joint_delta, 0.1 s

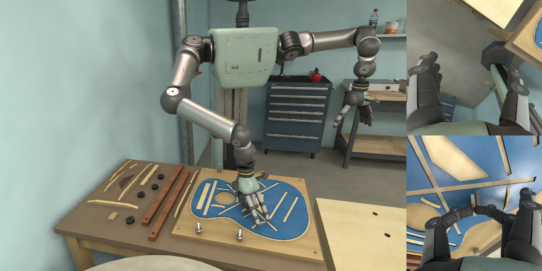R joints 62 26 -88 78 -67 -25 118, 549 -120 43, 11 4 -99, 95 30 12, 0, tips 0 -11 129, 23 87 141, 0 7 131, -23 91 138. L joints 133 81 -137 127 -84 3 -137, 371 415 276, -1 1 -100, 0 -100 -1, 126, tips 0 76 145, 23 -74 147, 0 -74 147, -23 -74 147. Torso joints 929. Base. Camera 1226 -391 670, -90 15 -41, 17 98 -3

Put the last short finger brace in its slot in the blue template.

R505479495474491496500501t500503499i500500500m500494497r500500500 L500500500499500500499500 B500500500
